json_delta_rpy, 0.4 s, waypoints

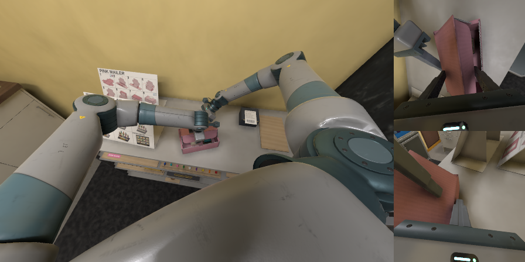R 575 -231 928, 4 70 -71, 95 -23 -18, 0. L 486 -204 974, 31 -8 -95, -92 22 -32, 87. Base. Head -26 57. Camera 119 -33 1649, 48 -23 -84, -44 -90 0

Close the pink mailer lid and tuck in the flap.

{"right": {"position": {"x": -1.4, "y": 0.6, "z": -0.4}, "rotation": {"roll": 0.1, "pitch": 0.2, "yaw": 0.2}}, "left": {"position": {"x": -6.2, "y": 1.1, "z": -1.0}, "rotation": {"roll": 0.8, "pitch": 4.1, "yaw": -1.0}, "grip": 0.61}}
